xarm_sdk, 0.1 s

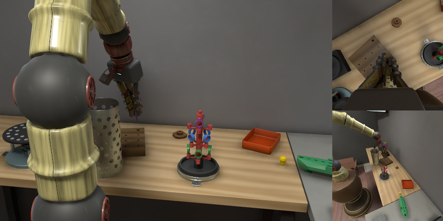R 587 -154 154, 24 -20 -95, -69 -72 -2, 5. Base. Camera -527 -82 606, 91 -14 -38, -15 -99 0
arm.set_servo_cartesian([587.2, -153.6, 153.9, -178.8, -18.2, -44.1])
arm.set_gripper_position(30)
base.move(0.0, 0.0, 0.0)

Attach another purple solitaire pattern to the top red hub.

arm.set_servo_cartesian([553.0, -188.3, 171.6, -179.3, -17.9, -36.5])
arm.set_gripper_position(0)
base.move(-0.1, 0.1, 0.0)
